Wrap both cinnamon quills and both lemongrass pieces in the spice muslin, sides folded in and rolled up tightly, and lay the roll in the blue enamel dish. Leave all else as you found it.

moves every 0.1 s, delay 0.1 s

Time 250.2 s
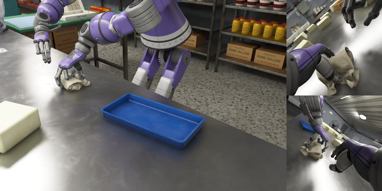C527 R396597524515591461517458411024t515527624i524566625m507566625r490540566e397541632 L425613500500600500581500559061t515492625i524416626m506416626r490460566e500539469

Lt500490500i500512500m500512500
Lt500490500i500512500m500512500
Lt500490500i500513500m500513500
Lt500501499i500514499m500514499
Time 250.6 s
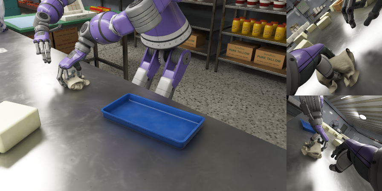C527 R396597524515591461517458411024t515527624i524566625m507566625r490540566e397541632 L425613500500600501581500559043t515485625i524427626m506427626r490460566e500539469

Lt501496499i499504499m500504498
Lt501486498i499506498m500505497r500500498
Lt502478498i499506498m499505497r500500497
Lt501478498i499508498m499507498
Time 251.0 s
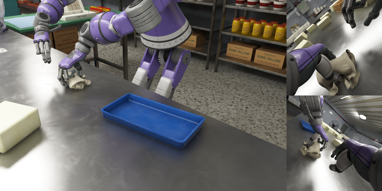C527 R396597524515591461517458411024t515527624i524566625m507566625r490540566e397541632 L425613500500600500581500559042t515490624i524432626m507432626r490460566e500539469

Lr500500497
Li499508498m500507498r500500497
Lt501487497i499507498m500507498
Lr500500497
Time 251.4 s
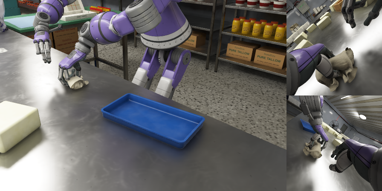C527 R396597524515591461517458411024t515527624i524566625m507566625r490540566e397541632 L425613500500600500581500559025t515476624i524436625m506436624r490460562e500539469

Lt501491498i499506499m500506499
Lr500499497
Lt500493499i500505499m500504499
Lt500492499i500506499m500505499r500499498
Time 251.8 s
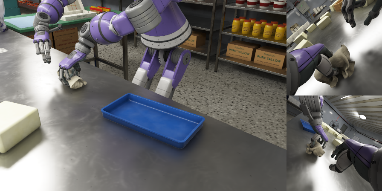C527 R396597524515591461517458411024t515527624i524566625m507566625r490540566e397541632 L425613500500600500581500559013t516469622i523441624m506441624r490459558e500539469

Lr500499499
Lt500492498i499505499m500505498r500499499
Lt501491498i499506499m500506498r500499499
hold
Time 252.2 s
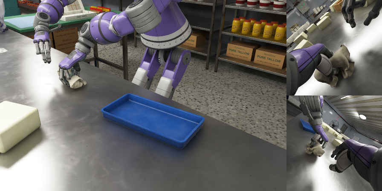C527 R396597524515591461517458411024t515527624i524566625m507566625r490540566e397541632 L425613500500600500581500559010t516468623i523443624m506443624r490457556e500539469

hold
Lt501489497i499507498m499506498
hold
hold
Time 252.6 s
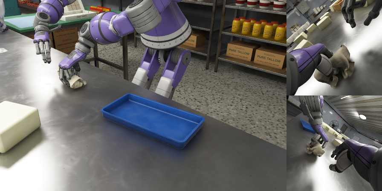C527 R396597524515591461517458411024t515527624i524566625m507566625r490540566e397541632 L425613500500600500581500559010t516469623i523444625m506444624r490457556e500539469

hold
hold
Li499507498m500506497
hold
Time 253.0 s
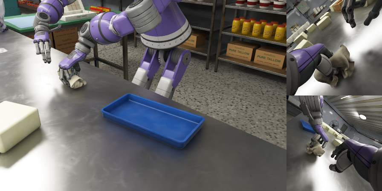C527 R396597524515591461517458411024t515527624i524566625m507566625r490540566e397541632 L425613500500600500581500559009t516469623i523444625m506444625r490457555e500539469

hold
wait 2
Lt500488497
hold
hold
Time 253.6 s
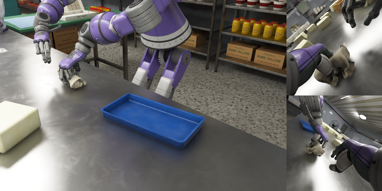C527 R396597524515591461517458411024t515527624i524566625m507566625r490540566e397541632 L425613500500600500581500559009t516469623i524445625m506444625r490457555e500539469

hold
L500497500
L500493500
L501486498499500501500
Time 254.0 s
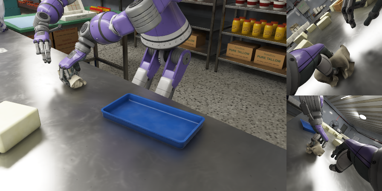C527 R396597524515591461517458411024t515527624i524566625m507566625r490540566e397541632 L425613500500600500581500559009t516469623i524445625m506444625r490457555e500539469

L504479497498499502500
L508471492496498504500e509485491
L513467487495497506500e515483489
L521470480493496507500e525486487
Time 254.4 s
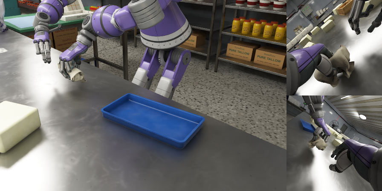C527 R396597524515591460517458411024t515527624i524566625m507566625r490540566e397541632 L427603498496600496580506560009t516469623i524445625m506444625r490457555e502535466

L528476474492495508500e534491487
L533484468492494509500e542494488
L536490464492494510500e548496490
L540493461491494509500e554497493
